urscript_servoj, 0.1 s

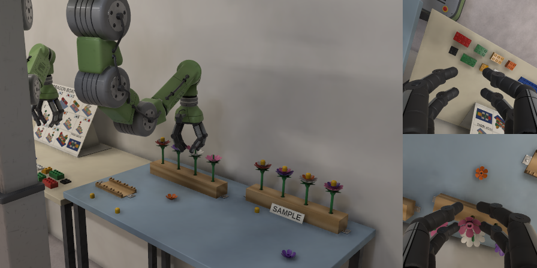R joints -10 0 38 74 121 146 24, 502 -123 952, 0 -1 -100, -29 96 -1, 19, tips 18 -17 145, 18 18 145, -18 23 147, -18 -25 146. L joints 44 -33 76 66 126 140 14, 333 441 976, 0 0 -100, -38 93 0, 36, tips 18 26 147, 18 -26 147, -18 -25 147, -18 26 147. Torso joints 817. Base. Camera -650 -1084 1453, 75 59 -29, 62 -78 1
servoj([-0.1788, 0.0005, 0.6608, 1.2886, 2.1047, 2.5545, 0.4204]) # right
rq_move(217) # right
set_thumb([0.018, -0.017, 0.145]) # right
set_index([0.018, 0.018, 0.145]) # right
set_middle([-0.018, 0.023, 0.147]) # right
set_ring([-0.018, -0.025, 0.146]) # right
servoj([0.7679, -0.5770, 1.3223, 1.1561, 2.2020, 2.4406, 0.2522]) # left
rq_move(181) # left
set_thumb([0.018, 0.026, 0.147]) # left
set_index([0.018, -0.026, 0.147]) # left
set_middle([-0.018, -0.025, 0.147]) # left
set_ring([-0.018, 0.026, 0.147]) # left
set_torso([0.817])
set_base([0.000, 0.000, 0.0000])

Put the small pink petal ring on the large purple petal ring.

servoj([-0.2658, 0.1476, 0.6111, 1.1856, 2.1263, 2.5379, 0.4539]) # right
rq_move(218) # right
set_middle([-0.018, 0.016, 0.145]) # right
set_ring([-0.018, -0.018, 0.145]) # right
servoj([0.7688, -0.5769, 1.3226, 1.1556, 2.2026, 2.4410, 0.2513]) # left
set_middle([-0.018, -0.026, 0.147]) # left
set_base([0.000, 0.000, 0.0002])
